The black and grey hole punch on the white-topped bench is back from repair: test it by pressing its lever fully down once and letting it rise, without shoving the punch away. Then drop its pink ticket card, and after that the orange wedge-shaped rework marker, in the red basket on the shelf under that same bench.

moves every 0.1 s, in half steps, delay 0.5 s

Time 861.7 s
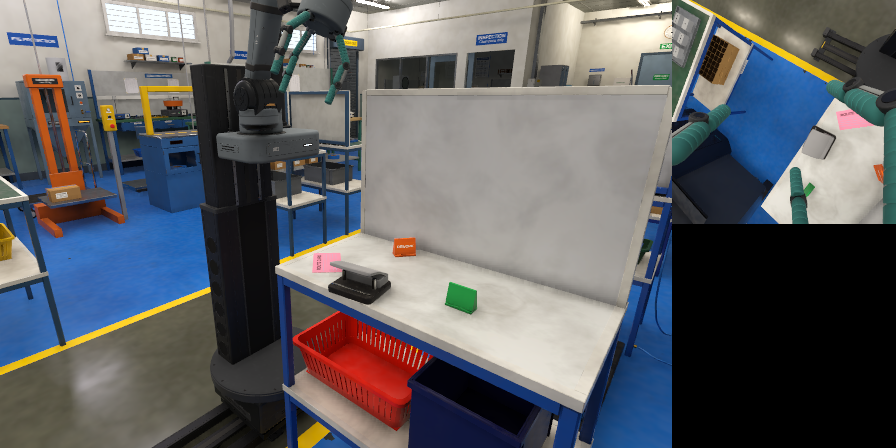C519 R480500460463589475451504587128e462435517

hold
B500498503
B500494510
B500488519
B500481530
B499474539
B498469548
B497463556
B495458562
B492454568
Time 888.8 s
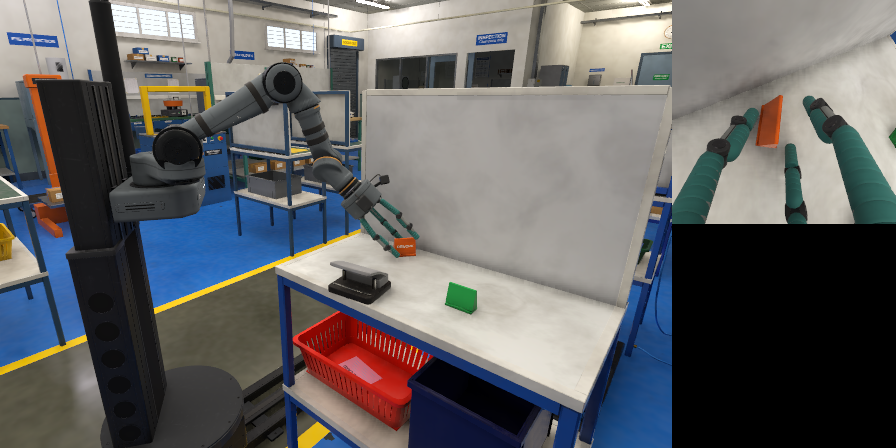C519 R546601503570571490563433461067e467495502

R500504500
hold
hold
R498506498500500502490
R498506498500500502490
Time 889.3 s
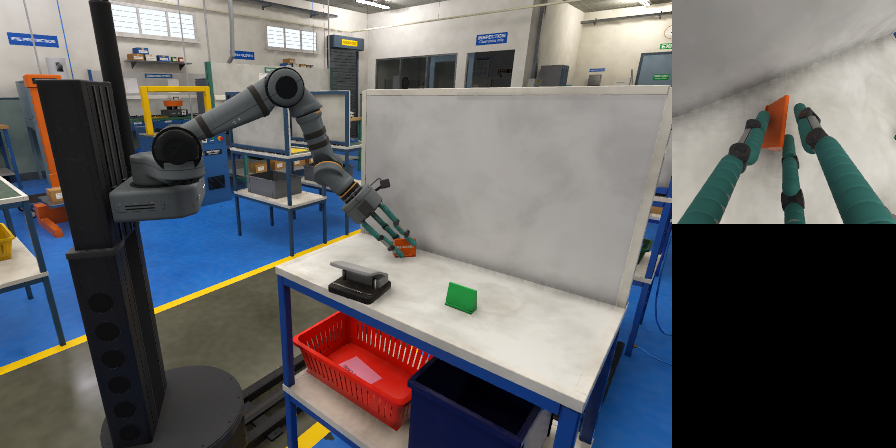C519 R547603503570571490562432461034e468498502

R498502498500500500490
R496486499
R492466499
R488444502
R483440503
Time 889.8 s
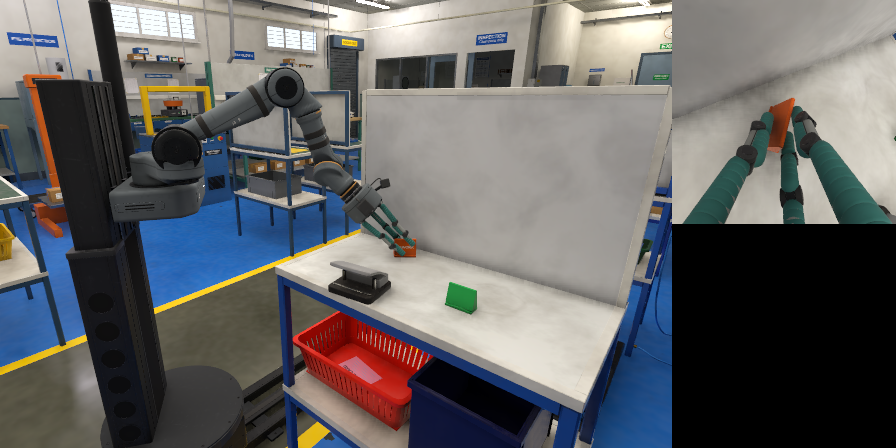C519 R547603503570570490562432461027e469498502

R488462502500500502500
hold
hold
hold
R486500512
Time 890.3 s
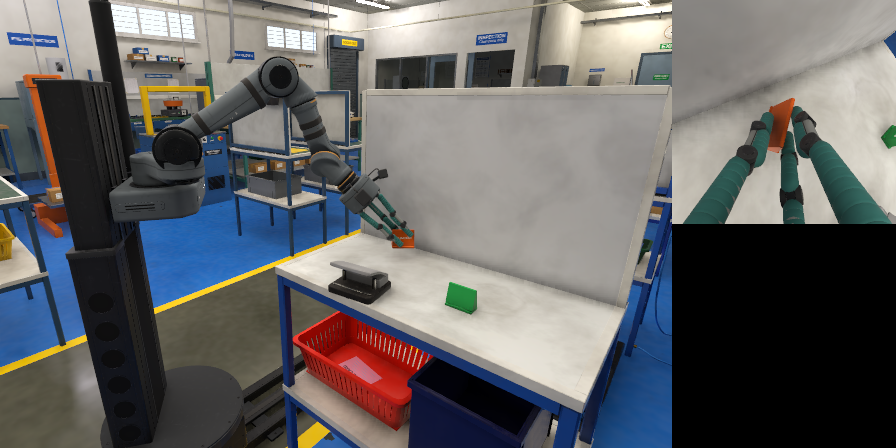C519 R545594503570570490562432461027e465492501

R469500527498502500500
R448500548494502501500
R433496566492502501500
R421494574494502501500
R417494574494502501500e460482573
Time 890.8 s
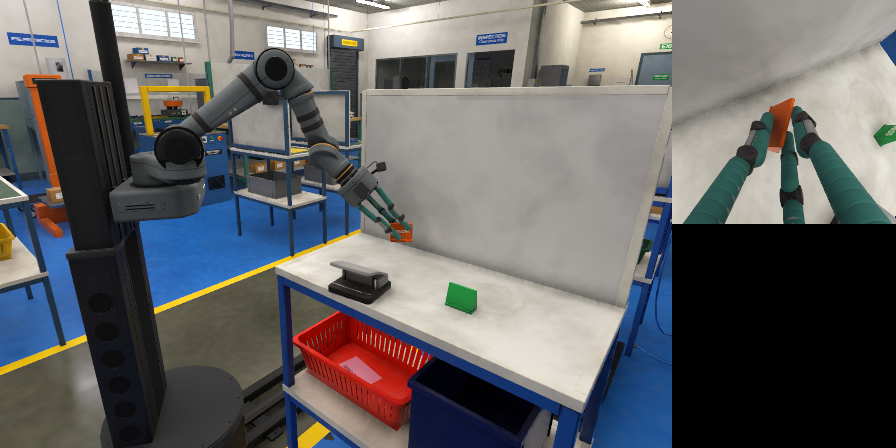C519 R543591503570571490563433461027e463488501

R417496574494502501500
R417498574494502501500
R417508572494502501500
R417520572491502503500
R418534566489504502500
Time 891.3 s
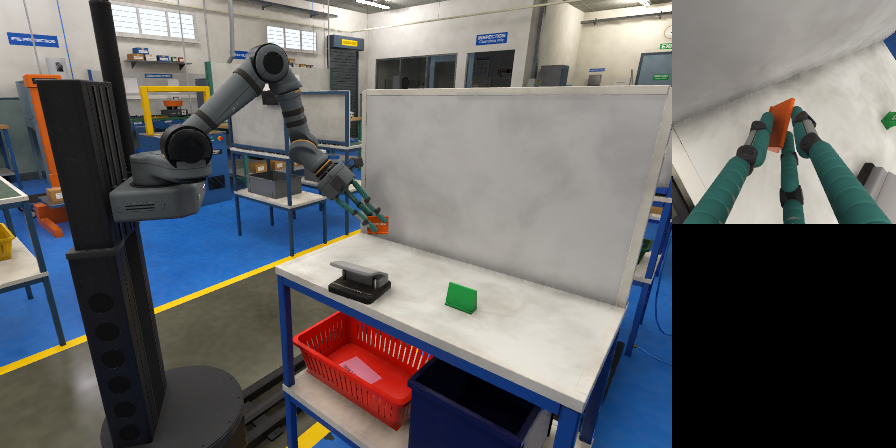C519 R527590518570570486562431463027e457484514

R423550560489504502500
R433568548488504502500
R446584536487506504500
R461596518487506504500
R476604500487506504500
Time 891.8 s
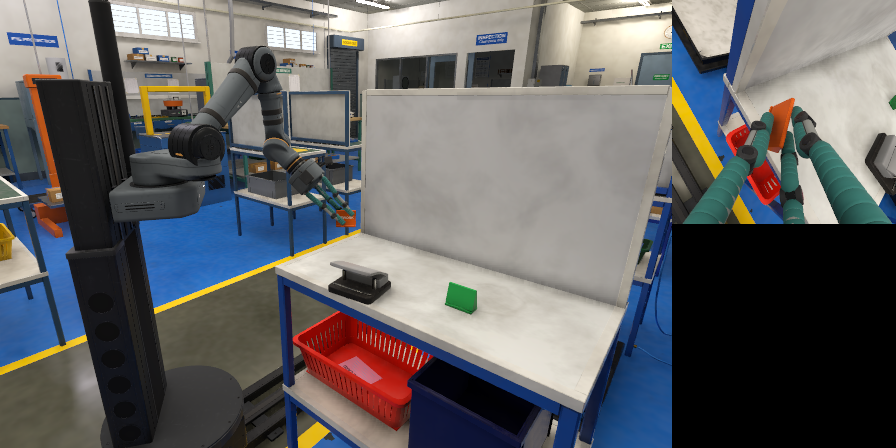C519 R504592537569569481562429467027e446483536

R493606483487506504500
R505604470487506504500
R514600462489506502500
R522594455491504503500
R528590450493504503500
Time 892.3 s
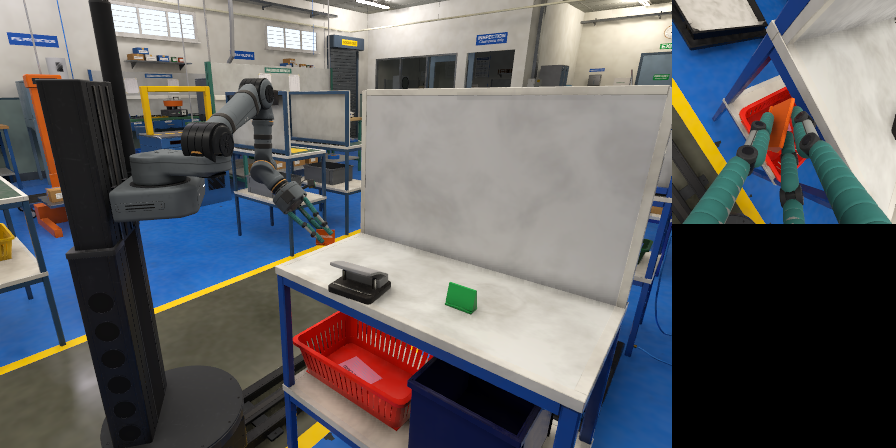C519 R490613546567567468561426473027e439502565

R533586445496504501500
R536582441496502501500
R539580437497502504500
R541578436499502504500
R541576434501502506500
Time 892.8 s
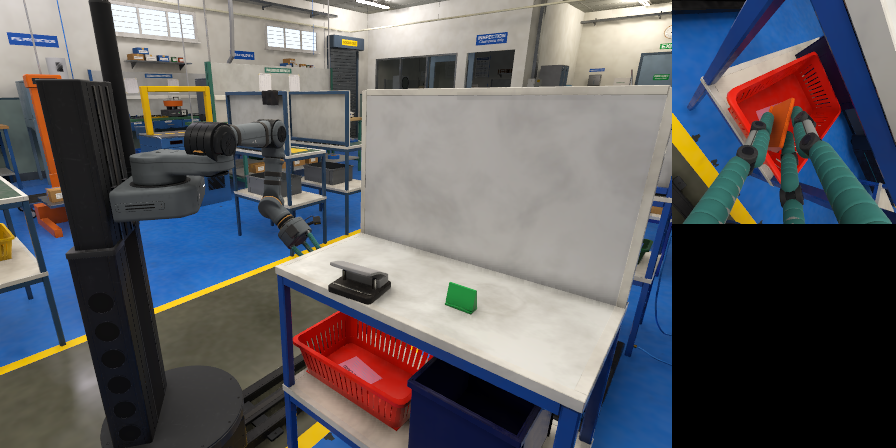C519 R493641536564563456561424478027e446532573

R541574434503502507500
R541576434507502509500e532554400
R537578437510502512500
R532576440514502512500
R523562457513500510500
